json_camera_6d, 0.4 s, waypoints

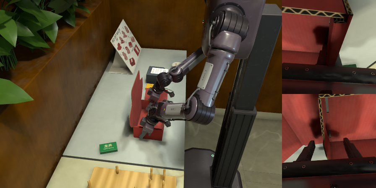R 48 63 1540, -38 69 62, -18 60 -78, 71. L 4 222 1371, -39 69 61, -17 59 -79, 9. Base. Camera 1027, -2 -80 -60
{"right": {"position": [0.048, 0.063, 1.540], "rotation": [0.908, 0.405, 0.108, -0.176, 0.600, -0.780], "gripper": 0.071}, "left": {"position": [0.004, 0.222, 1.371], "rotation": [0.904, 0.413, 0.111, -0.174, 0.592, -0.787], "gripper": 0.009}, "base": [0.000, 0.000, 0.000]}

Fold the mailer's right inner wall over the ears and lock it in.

{"right": {"position": [0.044, 0.070, 1.547], "rotation": [0.900, 0.419, 0.116, -0.176, 0.595, -0.784], "gripper": 0.031}, "left": {"position": [0.005, 0.232, 1.378], "rotation": [0.899, 0.422, 0.119, -0.174, 0.593, -0.786], "gripper": 0.006}, "base": [0.000, 0.000, 0.000]}
